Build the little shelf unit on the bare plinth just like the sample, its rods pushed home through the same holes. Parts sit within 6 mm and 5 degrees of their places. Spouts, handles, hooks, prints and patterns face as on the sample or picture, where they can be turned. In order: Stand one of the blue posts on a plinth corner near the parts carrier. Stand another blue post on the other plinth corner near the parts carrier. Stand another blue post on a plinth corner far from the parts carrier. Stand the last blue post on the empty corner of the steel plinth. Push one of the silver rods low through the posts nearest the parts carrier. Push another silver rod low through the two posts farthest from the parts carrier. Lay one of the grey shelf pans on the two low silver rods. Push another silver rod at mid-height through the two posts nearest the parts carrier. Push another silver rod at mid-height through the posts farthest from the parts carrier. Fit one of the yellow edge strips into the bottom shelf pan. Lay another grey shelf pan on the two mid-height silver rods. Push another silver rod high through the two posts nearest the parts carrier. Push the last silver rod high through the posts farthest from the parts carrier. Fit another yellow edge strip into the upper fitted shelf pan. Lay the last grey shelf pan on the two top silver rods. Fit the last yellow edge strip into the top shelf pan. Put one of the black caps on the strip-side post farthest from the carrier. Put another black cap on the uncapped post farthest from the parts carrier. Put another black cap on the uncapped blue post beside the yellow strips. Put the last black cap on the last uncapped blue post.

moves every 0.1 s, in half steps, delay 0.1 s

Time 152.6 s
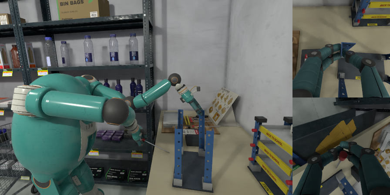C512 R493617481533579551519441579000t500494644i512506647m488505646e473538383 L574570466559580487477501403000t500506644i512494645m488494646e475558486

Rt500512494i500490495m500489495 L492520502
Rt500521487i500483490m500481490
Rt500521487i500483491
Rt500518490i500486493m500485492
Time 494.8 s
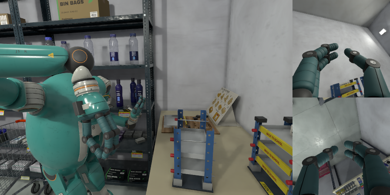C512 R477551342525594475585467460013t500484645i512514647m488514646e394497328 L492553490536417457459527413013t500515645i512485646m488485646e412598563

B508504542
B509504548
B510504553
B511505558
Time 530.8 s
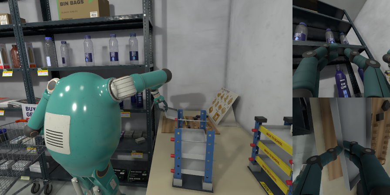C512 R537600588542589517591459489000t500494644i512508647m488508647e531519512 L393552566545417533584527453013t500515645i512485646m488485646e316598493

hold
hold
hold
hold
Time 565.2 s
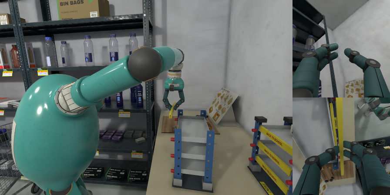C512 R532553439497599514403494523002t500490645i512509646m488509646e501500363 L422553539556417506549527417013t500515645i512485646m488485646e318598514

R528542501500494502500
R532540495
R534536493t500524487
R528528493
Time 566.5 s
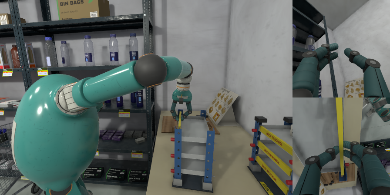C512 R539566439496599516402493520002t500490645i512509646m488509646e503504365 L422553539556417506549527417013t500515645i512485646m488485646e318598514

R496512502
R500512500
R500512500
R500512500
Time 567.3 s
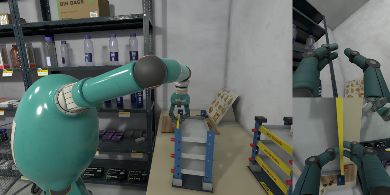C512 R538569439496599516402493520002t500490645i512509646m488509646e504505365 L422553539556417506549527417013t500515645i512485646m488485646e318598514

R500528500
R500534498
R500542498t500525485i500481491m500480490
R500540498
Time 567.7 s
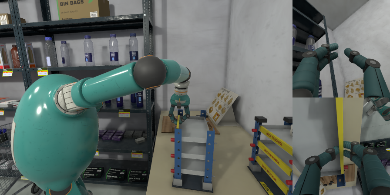C512 R538572440497599517402494520002t500490644i512509645m488509646e504506365 L422553539556417507549527417013t500515645i512485646m488485646e318598514

hold
hold
hold
R500528496504500500500
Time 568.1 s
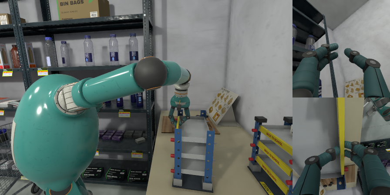C512 R538572440497599516402493520001t500491643i512510645m488510646e504506365 L422553539556417507549527417013t500515645i512485646m488485646e318598514

R500532496508500500500
R500530496506500500500
hold
hold
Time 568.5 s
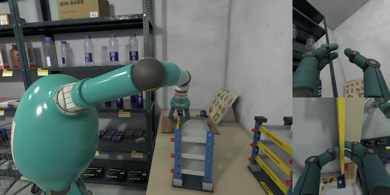C512 R538573440498598521402494520001t500492643i512510645m488510646e503507363 L422553539556417506549527417013t500515645i512485646m488485646e318598514

R500512498t500518491i500484494m500484493
R500502496t500506497i500494498m500494498e498490502
R500500498t500499500i500501500m500501500e498494500
Rt500498500i500502500m500502500e498498498
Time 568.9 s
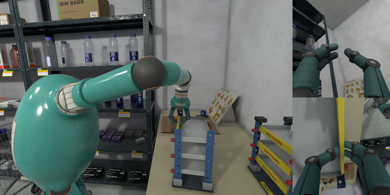C512 R538573440497598520402493520004t500490644i512511646m488511647e503506363 L422553539556417506549527417013t500515645i512485646m488485646e318598514

Rt500498500i500503500m500503500
R500500500t500497500i500503500m500503500
R500488500m500503500
R500476502502500498500i500501500
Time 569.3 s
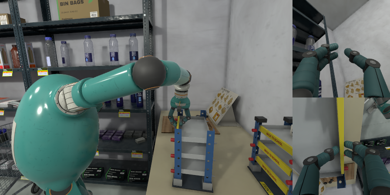C512 R538572439497598521402493520010t500487644i512514646m488514647e502505363 L422552539556417506549527417013t500515645i512485646m488485646e318598514

R500470502t500498500i500501500m500503500
R498474502t500497501i500502501m500502500
R500486500t500497501
Rt500497501
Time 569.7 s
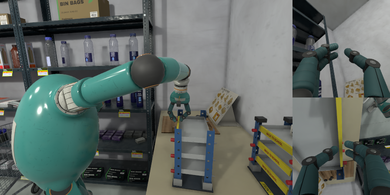C512 R538566440498598521402494520015t500484645i512516646m488517647e502504362 L422552539556417506549527417013t500515645i512485646m488485646e318598514

R500502500i500501500
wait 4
R502502502
hold
hold
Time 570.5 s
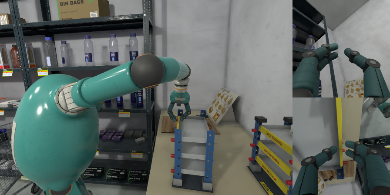C512 R538566440498598521402494520017t500482645i512517647m488517647e502504362 L422553539556417506549527417013t500515645i512485646m488485646e318598514

hold
R486488502t500491500i500509500m500508500
R478472503500504500500t500484500i500516500m500515500
R498456488500518500500
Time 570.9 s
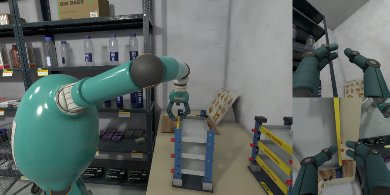C512 R536564440499598521402494521030t500476645i512523647m488522647e501503361 L422553539556417506549527417013t500515645i512485646m488485646e318598514

R527452467500532500500t500491500i500509500
R559462455502542500500
R581478448500546498500
R589488444500548498500
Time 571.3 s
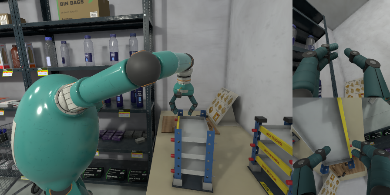C512 R547555432505598521412494548047t500467645i512532647m488532647e499503359 L422553539556417506549527417013t500515645i512485646m488485646e318598514

R583488450500544498500e504498506
R563490460500534498500e504496508
R541492475500522498500e504496508
R520496488500512500500
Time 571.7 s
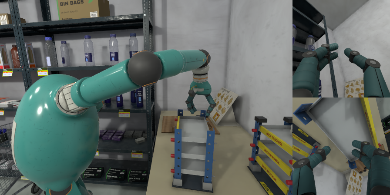C512 R562553423511597520428494569048t500467645i512532647m488532647e500502360 L422553539556417506549527417013t500515645i512485646m488485646e318598514

hold
hold
R500502500
hold
B504500505
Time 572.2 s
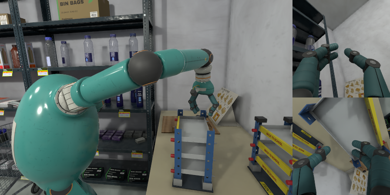C512 R562553423512597519429494570048t500467645i512532647m488532647e500502361 L422553539556417506549527417013t500515645i512485646m488485646e318598514

B509499514
B516499524
B523498534
B530498543
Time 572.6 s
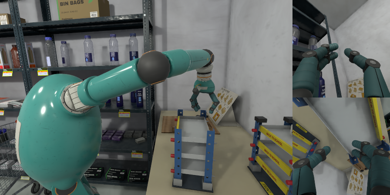C512 R569553436510597520424494565048t500467645i512532647m488532647e511502371 L421553543555417510555527421013t500515645i512485646m488485646e320598512

B535498551
B540498558
B544498565
B548498571
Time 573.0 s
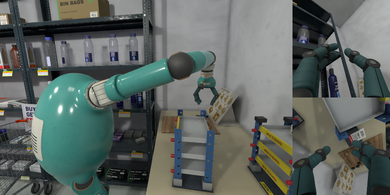C512 R583553475507597522414494551048t500467645i512532647m488532647e537502401 L419552555553417519568527431013t500515645i512485646m488485646e324598507

B550499575
B552499577
B554499579
B555498580
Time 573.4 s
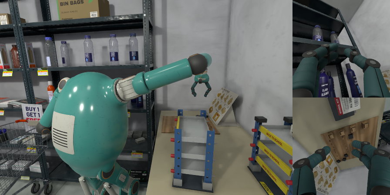C512 R590553531501597523405494530048t500467645i512532647m488532647e563502448 L412553570547417531582527449013t500515645i512485646m488485646e331598501

B554498580
B553499578
B550499574
B547499570
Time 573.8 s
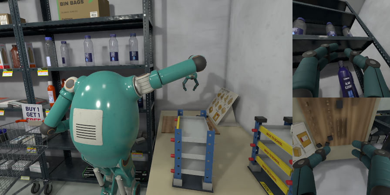C512 R585553587496597522400494507048t500467645i512532647m488532647e577502500 L402553584538417541591527469013t500515645i512485646m488485646e339598497

B544498565
B539498559
B534498551
B529498543
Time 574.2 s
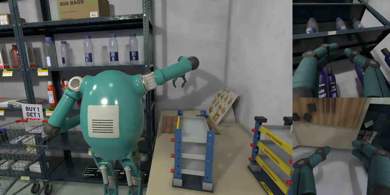C512 R571553628492597521401494489048t500467645i512532647m488532647e580502541 L392553592530417548595527486013t500515645i512485646m488485646e346598495

B523498533
B516499524
B509500515
hold
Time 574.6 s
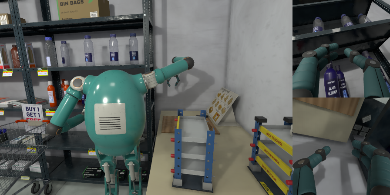C512 R563553645491597520402494481048t500467645i512532647m488532647e579502557 L388553595526417550596527494013t500515645i512485646m488485646e349598495

hold
hold
hold
hold
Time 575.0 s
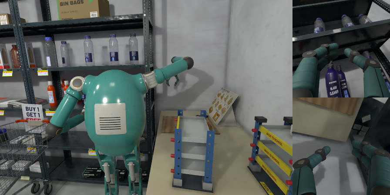C512 R563553645490597521402494481048t500467645i512532647m488532647e579502558 L387553595526417550596527494013t500515645i512485646m488485646e349598495

hold
hold
R514510496500508500500
R530526491500516500500
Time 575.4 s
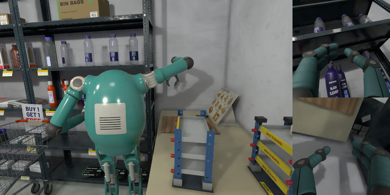C512 R564554645491597521402494483048t500467645i512532647m488532647e579502558 L387553595526417550596527494013t500515645i512485646m488485646e349598495

R550542485502526500500
R564554480502534498500
R571562478502538498500
R577566478500542498500
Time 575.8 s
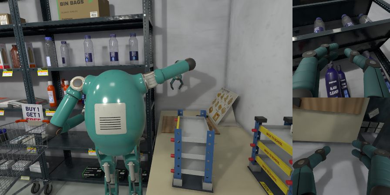C512 R576565641497597523400495506048t500467645i512532647m488532647e582505553 L387553595526417550596527494013t500515645i512485646m488485646e349598495

R577568478500544500500
R577568478502544498500
R575568478502542498500
R576568480502542498500
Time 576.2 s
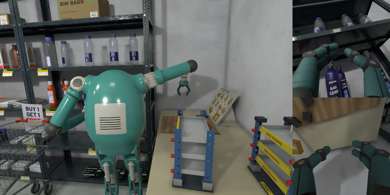C512 R594580637505597523408496538048t500467645i512532647m488532647e583508550 L387553595526417550596527494013t500515645i512485646m488485646e349598495

R574570482500544498500
R576572482500544498500
R574570482500544498500e497516522
R574570480500544498500
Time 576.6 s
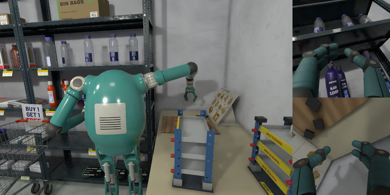C512 R610596633513597520425497566048t500467645i512532647m488532647e583513553 L387553595526417550596527494013t500515645i512485646m488485646e349598495

R574566482502542498500
R576570480500542498500
R572566482500542496500
R566562484500538496500
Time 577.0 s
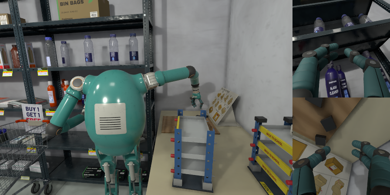C512 R626611629520597515450497586048t500467645i512532647m488532647e582521561 L387553595526417550596527494013t500515645i512485646m488485646e349598495

R550546489502528498500
R532528493502518498500
R516514496500510498500
hold
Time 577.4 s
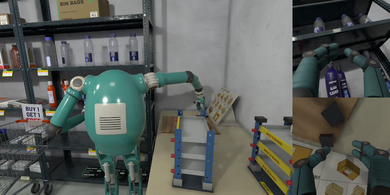C512 R634618627523596512463497593048t500467645i512532647m488532647e581528565 L387553595526417550596527494013t500515645i512485646m488485646e349598495

hold
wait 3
R502498500
hold
hold
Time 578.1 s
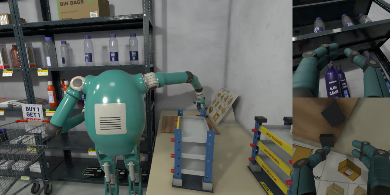C512 R634618627524596512464497593048t500467645i512532647m488532647e581529565 L387553595526417550596527494013t500515645i512485646m488485646e349598495

R500500500
hold
R502500498
R508502484500502502500
R515506468500506502500
R519508460500506500500
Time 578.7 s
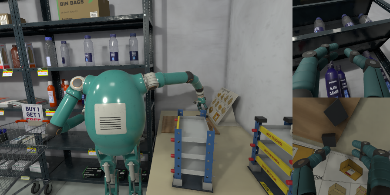C512 R636618624523597511466497594048t500467645i512532647m488532647e582529563 L387553595526417550596527494013t500515645i512485646m488485646e349598495

R517506464500506500500
R509502480
R502502494
hold
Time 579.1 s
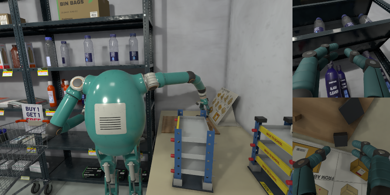C512 R638619619523597511468497595048t500467645i512532647m488532647e583528561 L387553595526417550596527494013t500515645i512485646m488485646e349598495

hold
R500510500
R500522502500498498500e496508512
R500528502
R500526502
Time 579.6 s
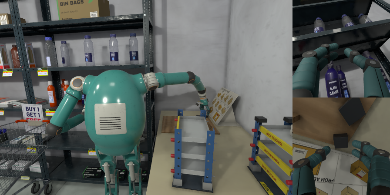C512 R638623619524597511467498594048t500467645i512532647m488532647e582530562 L387553595526417550596527494013t500515645i512485646m488485646e349598495

R502522500
R500520500
R500512498
R500504500
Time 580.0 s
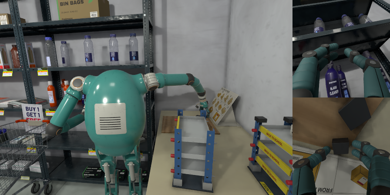C512 R638627619524597511467497595047t500467645i512531646m488532647e582533563 L387553595526417550596527494013t500515645i512485646m488485646e349598495

Ri500501500
hold
Rt500504500i500496500m500495500
Rt500505500
Rm500494499
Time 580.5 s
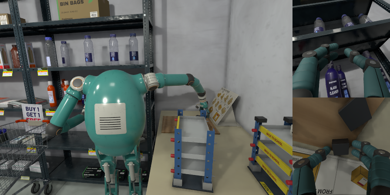C512 R638627619524596511467497595043t500469645i512531646m488529647e582533563 L387553595526417550596527494013t500515645i512485646m488485646e349598495

Rt500505500i500496500m500494500
Rt500505500i500496500m500495500
Rt500505500i500495500m500495500
Rt500505500m500495500
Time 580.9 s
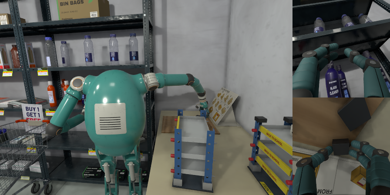C512 R638627619524596511468497595035t500474645i512529646m488524647e582533563 L387553595526417550596527494013t500515645i512485646m488485646e349598495

Rt500499500m500499500
Ri500496501
Ri500496500m500500499
Ri500495500
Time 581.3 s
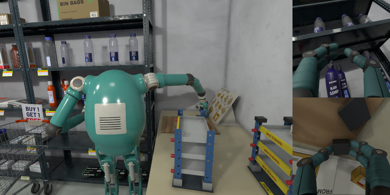C512 R638627619524596511467497595035t500473646i512526647m488524647e582533563 L387553595526417550596527494013t500515645i512485646m488485646e349598495

Ri500494500
hold
Ri500495500
Ri500494500
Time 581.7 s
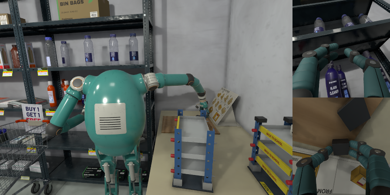C512 R638627619524596512468497595034t500473646i512524647m488524646e582533563 L387553595526417550596527494013t500515645i512485646m488485646e349598495

hold
Rt500506499i500495499m500497500
Rt500516495i500488496m500489497
Rt500526490i500480493m500481494
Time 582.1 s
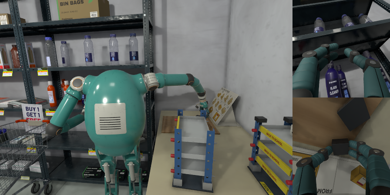C512 R638627619524596512468497595032t500474646i512523647m488523646e582533563 L387553595526417550596527494013t500515645i512485646m488485646e349598495

Rt500527488i500478491m500479492
Rt500527488i500477491m500479492
Rt500526489
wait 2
R500492498
R500480498
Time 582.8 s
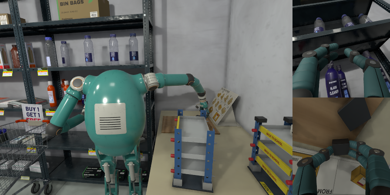C512 R638627619524597511467497595029t500476645i512522646m488522646e582533563 L387553595526417550596527494013t500515645i512485646m488485646e349598495

R500466500t500524490i500479492m500481493
R500460500t500518494i500483495m500485496
R500466500
R500476500
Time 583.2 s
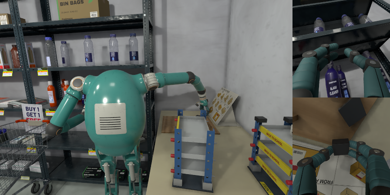C512 R639619619524596511467497595029t500476645i512522647m488522646e583528561 L387553595526417550596527494013t500515645i512485646m488485646e349598495

R500488500t500519493m500485495
hold
R500500500
hold
R498498500
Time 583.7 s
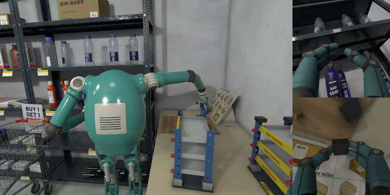C512 R638617619524596511467497595029t500476645i512522647m488522646e583526560 L387553595526417550596527494013t500515645i512485646m488485646e349598495

R490484496500492500500
R480468493500482500500
R466444487500470500500
R454426481500462500500
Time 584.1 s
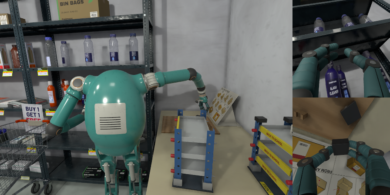C512 R634610618523596514456498590029t500476645i512522647m488522646e585519553 L387553595526417550596527494013t500515645i512485646m488485646e349598495

R447414479500456502500t500520492i500483494m500484494
R445412479500452502500t500523491i500481493m500482494
R446412481500452502500t500526489i500478492m500480492
R446412481500452500500t500527488m500479492
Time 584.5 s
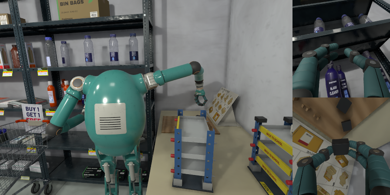C512 R623591613516596521428497569029t500476645i512522647m488522646e586509536 L387553595526417550596527494013t500515645i512485646m488485646e349598495

R444408481500452500500i500478491
R445410479500454502500
R445410479498452502500e495494448
R446412481498452502500e495502456
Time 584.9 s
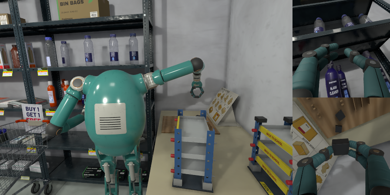C512 R611571609508596526408498539029t500476645i512522646m488522646e584505522 L387553595526417550596527494013t500515645i512485646m488485646e349598495

R446412483500452502500
R446414481500452502500
R446408481500452502500
R446412483500454500500
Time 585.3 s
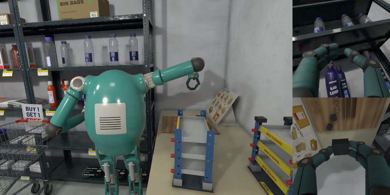C512 R599551604498596527400497504028t500476645i512522646m488522646e583505516 L387553595526417550596527494013t500515645i512485646m488485646e349598495

R448414483500456500500
R454422485500458502500
R466440489498468502500
R476460493498478500500t500524490i500480492m500481493
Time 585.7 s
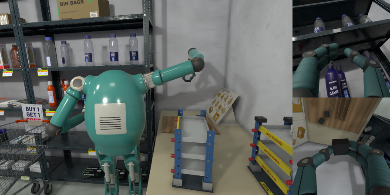C512 R589536601491596526403497477028t500476645i512522646m488522646e583504515 L387553595526417550596527494013t500515645i512485646m488485646e349598495

R488480496500488500500t500521492i500482494m500483494
Rt500519494i500484495m500485495
hold
hold
